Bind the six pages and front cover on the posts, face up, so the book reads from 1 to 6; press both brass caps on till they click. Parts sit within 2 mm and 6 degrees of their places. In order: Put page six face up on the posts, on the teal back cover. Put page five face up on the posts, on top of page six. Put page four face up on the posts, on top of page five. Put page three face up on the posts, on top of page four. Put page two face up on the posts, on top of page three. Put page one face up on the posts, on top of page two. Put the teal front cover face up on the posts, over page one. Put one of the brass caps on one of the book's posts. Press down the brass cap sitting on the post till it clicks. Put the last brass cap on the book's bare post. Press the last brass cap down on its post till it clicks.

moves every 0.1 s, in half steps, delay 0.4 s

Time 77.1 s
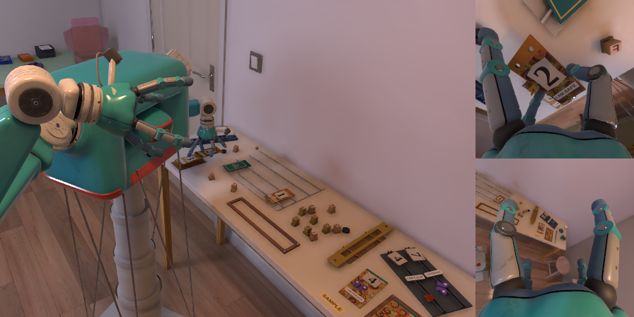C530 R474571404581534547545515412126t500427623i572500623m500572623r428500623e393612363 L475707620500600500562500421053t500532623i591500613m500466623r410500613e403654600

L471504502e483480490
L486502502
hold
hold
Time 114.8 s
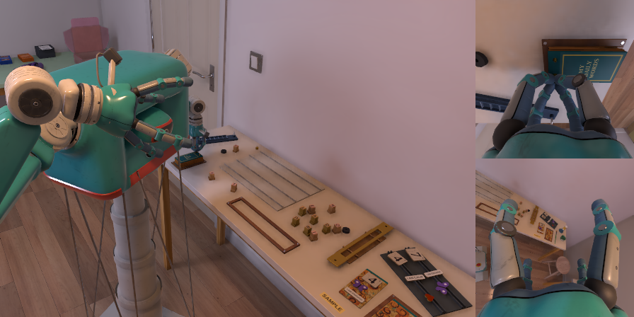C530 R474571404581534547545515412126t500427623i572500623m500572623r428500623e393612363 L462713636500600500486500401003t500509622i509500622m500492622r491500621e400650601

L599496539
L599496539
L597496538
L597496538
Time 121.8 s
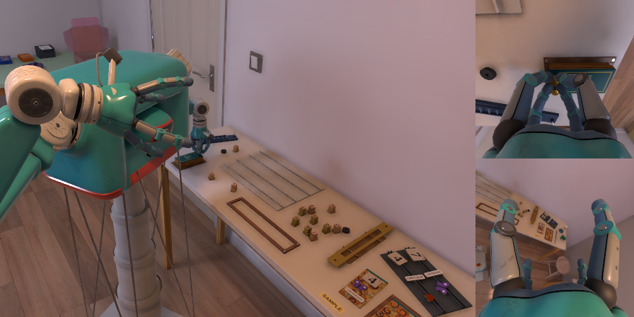C530 R474571404581534547545515412126t500427623i572500623m500572623r428500623e393612363 L467712629500600501485501401010t500511623i512500623m500488623r488500623e401652600

Li495498497r506498497
Lt500497498i496499498m500506497r504499498
Lt500499499i499500499m500502499r501500499
Lt500501500i501500500m500499500r499500500
Lt500502500i502500500m500498500r498500500
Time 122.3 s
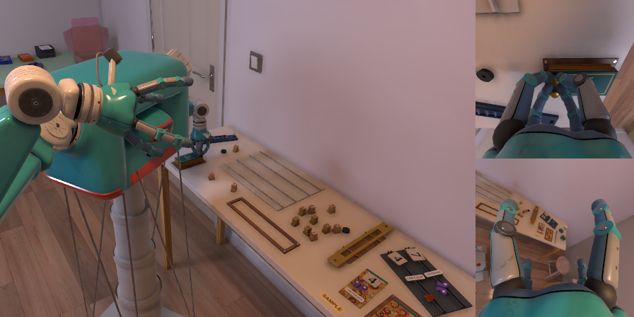C530 R474571404581534547545515412126t500427623i572500623m500572623r428500623e393612363 L466714629500600500485500401010t500511623i512500623m500488623r488500623e401653600

Lt500503500i503500500m500497500r497500500
Lt500504500i504500500m500496500r496500500
Lt500505500i505500500m500495500r495500500
hold
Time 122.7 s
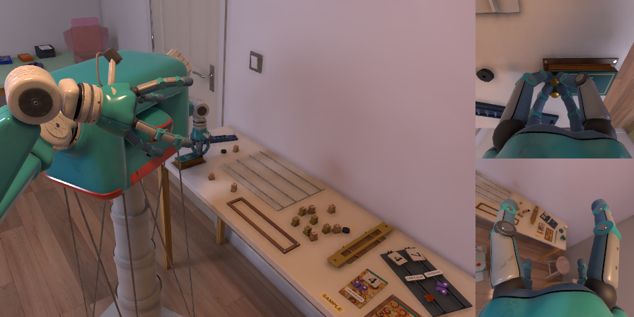C530 R474571404581534547545515412126t500427623i572500623m500572623r428500623e393612363 L466714629500600500485500401012t500512623i513500623m500487624r487500623e401653600

hold
hold
L500496500
L500490500
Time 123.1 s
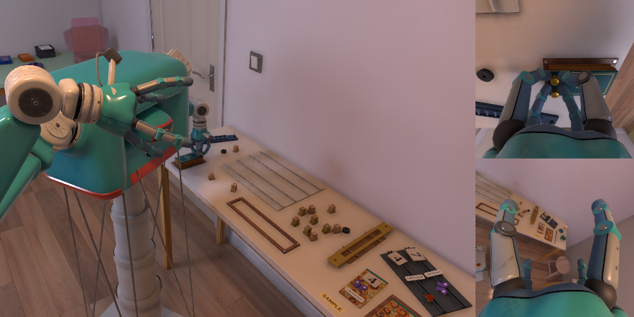C530 R474571404581534547545515412126t500427623i572500623m500572623r428500623e393612363 L466714629500600500485500401021t500517623i517500623m500483623r483500623e401653600

L499482502
L499480502
L499484502497498501500
L500490500
L500494500500500500500
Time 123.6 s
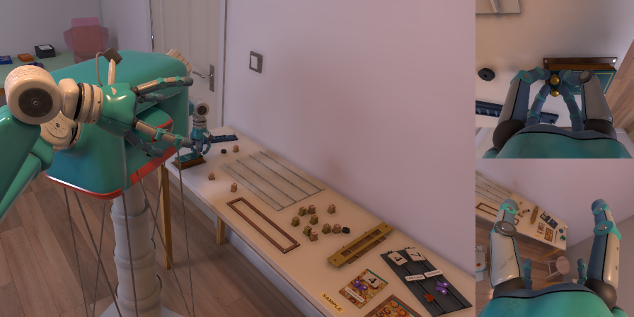C530 R474571404581534547545515412126t500427623i572500623m500572623r428500623e393612363 L466712629500600500485500401024t500518623i519500623m500481624r481500623e401652600

hold
hold
L500502500t500496500i496500500m500505500r504500500
L500504500t500495500i495500500m500506500r505500500
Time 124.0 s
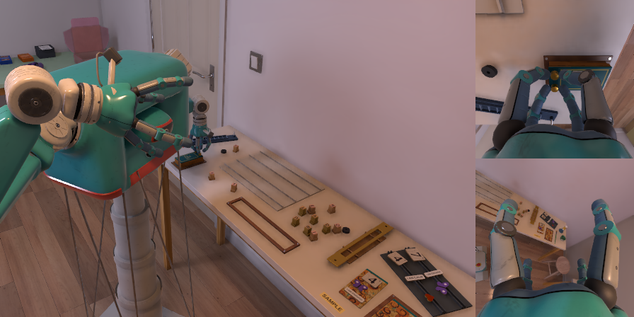C530 R474571404581534547545515412126t500427623i572500623m500572623r428500623e393612363 L466710629500600499486499401024t500518623i519500623m500481624r481500623e401652601

L500504500i495500500r505500500
L500504500t500495500i495500500m500506499r506500500
L500504500t500495500i495500500m500505499r506500500
L500504500t500497499i495500498m500506498r505500498
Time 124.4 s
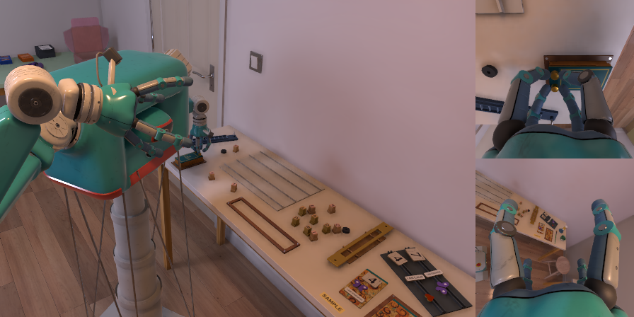C530 R474571404581534547545515412126t500427623i572500623m500572623r428500623e393612363 L466710629500600500486500401021t500517623i517500623m500482624r482500623e401652601

L500506500t500488493i481500489m500519489r519500489
L500506500t500496498i493500497m500506497r507500497
L500508500t500490495i485500491m500514491r516500491
L500510500t500496499i494500497m500506497r507500497
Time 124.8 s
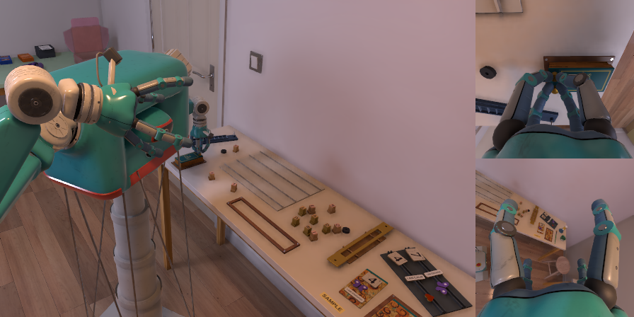C530 R474571404581534547545515412126t500427623i572500623m500572623r428500623e393612363 L466711629500600500486500401009t500511623i512500623m500489623r488500624e401652600

L500514500t500500501i499500500m500501500r502500500
L500518500t500501500
L500524500t500498498i495500498m500504498r505500498
L500526500t500497498
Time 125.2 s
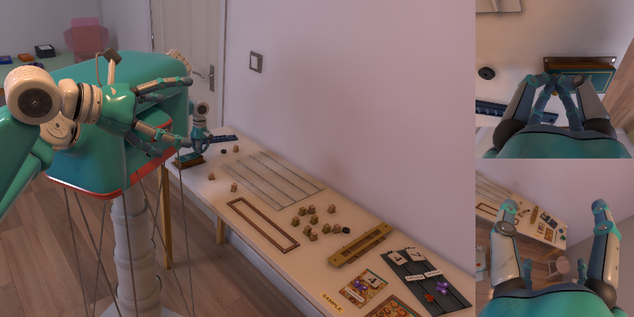C530 R474571404581534547545515412126t500427623i572500623m500572623r428500623e393612363 L466712630500600500486500401000t500507621i507500621m500493621r493500621e402652600

hold
hold
L500512500t500498499i496500499m500504498r504500499
L500494500t500513505i511500505m500489504r489500505
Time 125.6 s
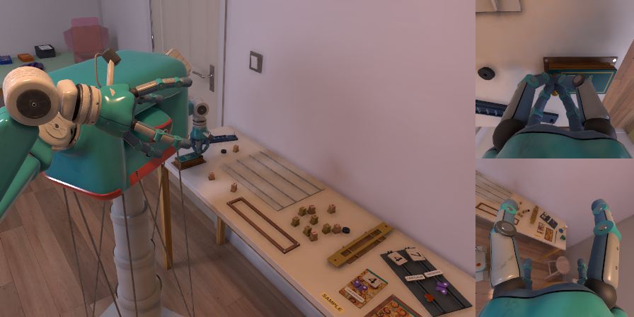C530 R473571403581534547545515412126t500427623i572500623m500572623r428500623e393612363 L466713630500600501486501401002t500508622i507500621m500492621r493500621e402652600

L500472500500500500500t500540508i542500509m500458508r458500509
L501448503503502499500t500558503i562500503m500438503r438500503
L503438508508500497500t500550498i556500498m500444498r444500498
L505442518515500496500t500532493
L507448527525500494500
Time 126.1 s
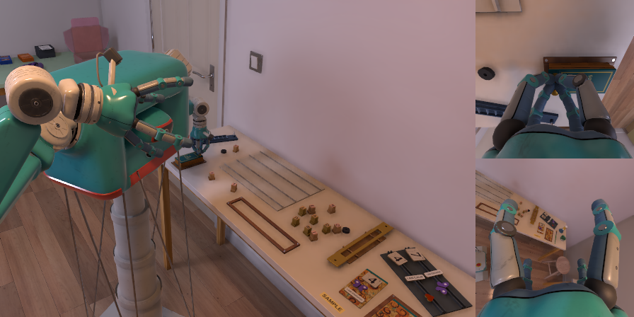C530 R474571404581534547545515412126t500427623i572500623m500572623r428500623e393612363 L466712630500600500486500401011t500513624i511500623m500489623r489500623e401652600

L509450537533500491500
L511450538533500491500m500498499
L511450538531500490500t500501500e499512482
L509454537531500490500e502516477
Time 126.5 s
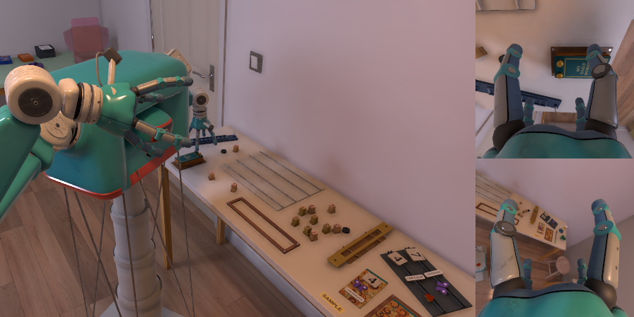C530 R474570404581534547545515412126t500427623i572500623m500572623r428500623e393612363 L467701632502600506486507401121t500567625i567500626m500433626r433500626e399649602

L508462530527500493500
L505470522520500496500
L504480515512500497500
L503490508
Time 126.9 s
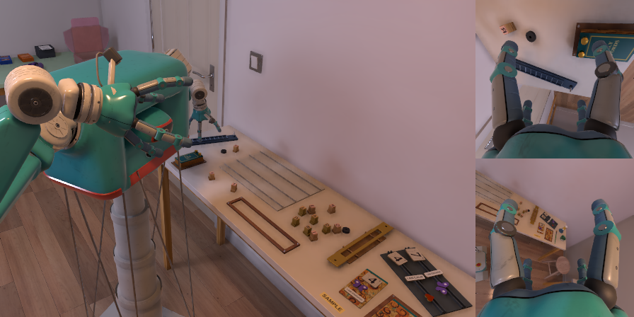C530 R474571404581534547545515412126t500427623i572500623m500572623r428500623e393612363 L470688642510594533487534407126t500573623i572500624m500427623r428500624e398648601

L501496503503500499500
hold
hold
hold
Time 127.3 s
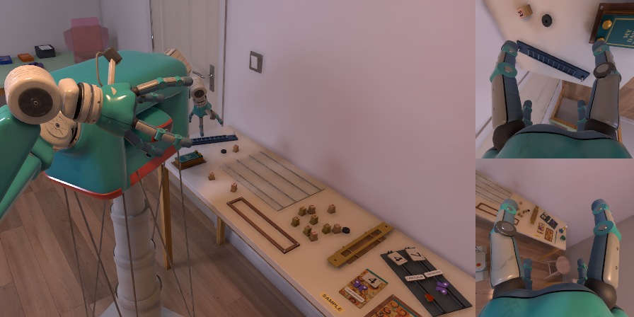C530 R474571404581534547545515412126t500427623i572500623m500572623r428500623e393612363 L471683646513589545489546412126t500573623i572500624m500427623r428500624e398649600

hold
hold
hold
hold
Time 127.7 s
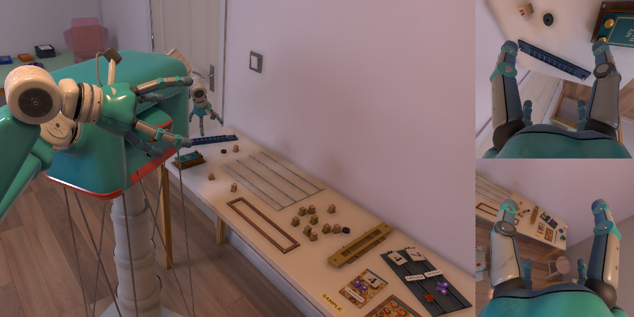C530 R474571404581534547545515412126t500427623i572500623m500572623r428500623e393612363 L471683647513588546489547413126t500573623i572500624m500427623r428500624e397649600

hold
hold
hold
hold
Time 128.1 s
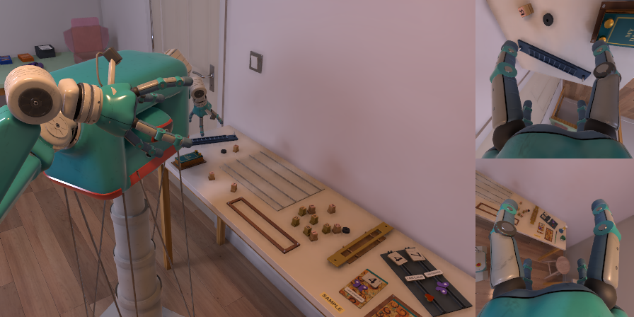C530 R474571404581534547545515412126t500427623i572500623m500572623r428500623e393612363 L471683647513588546489547413126t500573623i572500624m500427623r428500624e397649600

hold
hold
hold
hold
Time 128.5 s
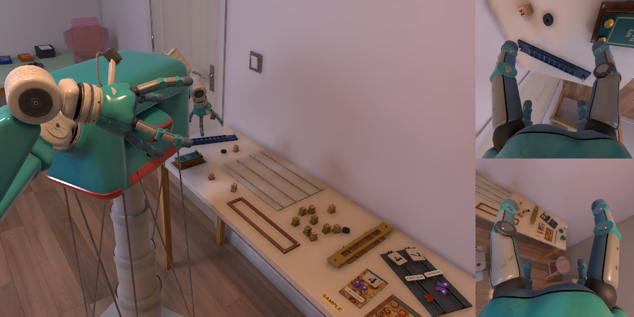C530 R474571404581534547545515412126t500427623i572500623m500572623r428500623e393612363 L471683647513588546489547413126t500573623i572500624m500427623r428500624e397649600

done
